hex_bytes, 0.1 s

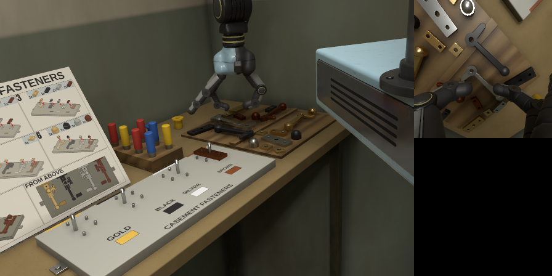R 46 332 1084, -5 100 0, -100 -5 2, 36, tips 0 -31 158, 30 124 157, 0 28 160, -30 122 160. Base. Camera 401, -4 35 93, 99 11 0

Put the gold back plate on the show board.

68E80C8328187F6969C3E800800800800800800800800800800800800800800800
